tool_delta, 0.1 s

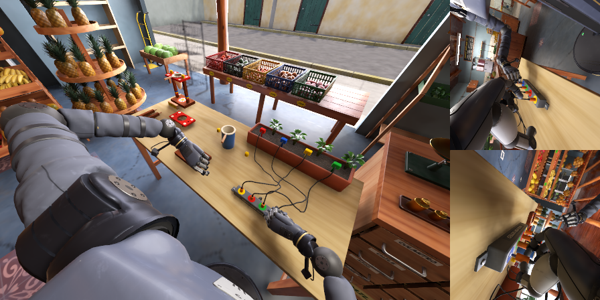R 205 612 244, 16 44 89, -99 1 17, 3, tips 18 34 106, 18 58 108, 7 45 63, -10 43 56, -22 42 51. L -87 521 393, 51 84 18, -47 10 87, 38, tips 15 -10 114, 15 -84 115, 7 -44 74, -10 -40 66, -21 -39 59. Base. Camera 1477, 0 73 69, 100 0 0

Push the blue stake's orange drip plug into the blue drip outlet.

R504500502499500501497t500503498i501494497m500500500r500500500l501500500 L500500500500500500499t500500500i500500500m500500500l500500500 B500500500
